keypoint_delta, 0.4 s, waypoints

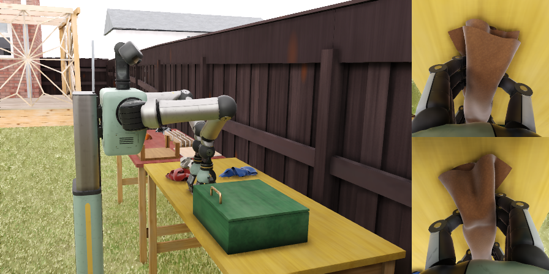R 9 617 1749, 0 100 0, -95 0 -31, 26, tips 0 -26 143, 23 16 145, 0 18 145, -23 18 145. L -29 618 1880, -2 100 0, 95 2 31, 29, tips 0 26 143, 23 -20 145, 0 -20 145, -23 -20 145. Base. Camera 634, 0 18 98, 100 -1 0

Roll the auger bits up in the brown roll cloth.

R500500500485501495514501504t500500500i500498500m500497500r500496500 L500500499486501496515501506t500497501i500505500m500505500r500505499 B500500499
